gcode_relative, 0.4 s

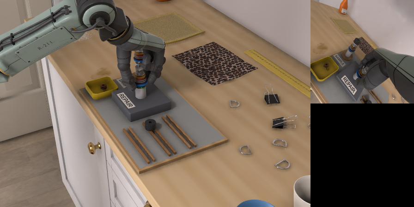R 548 21 982, 0 0 -100, 85 53 0, 33, tips 19 31 149, 31 84 150, 8 83 150, -14 51 67. Camera 369 -949 1582, 18 81 -56, 97 -23 -2

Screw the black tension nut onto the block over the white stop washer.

G91 G1 X0.2 Y-0.2 Z7.7 A0.0 B0.0 C0.0 S39.5
M100 (thumb) -0.2 -3.1 0.0
M100 (middle) 0.0 1.8 0.0
M100 (ring) 0.0 -2.2 9.3
